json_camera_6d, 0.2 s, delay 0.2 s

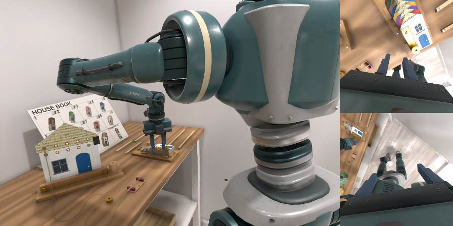R 286 -251 681, 5 96 27, 94 -14 31, 110. L -47 146 813, 4 96 28, 95 -13 29, 34. Base. Camera 438, -5 -96 -27
{"right": {"position": [0.286, -0.251, 0.681], "rotation": [-0.340, -0.240, 0.909, 0.939, -0.140, 0.314], "gripper": 0.110}, "left": {"position": [-0.047, 0.146, 0.813], "rotation": [-0.318, -0.253, 0.914, 0.947, -0.130, 0.294], "gripper": 0.034}, "base": [0.000, 0.000, 0.000]}

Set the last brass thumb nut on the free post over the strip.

{"right": {"position": [0.286, -0.251, 0.681], "rotation": [-0.340, -0.240, 0.909, 0.939, -0.140, 0.314], "gripper": 0.110}, "left": {"position": [-0.100, 0.179, 0.743], "rotation": [-0.573, -0.205, 0.794, 0.819, -0.188, 0.542], "gripper": 0.034}, "base": [0.000, 0.000, 0.000]}
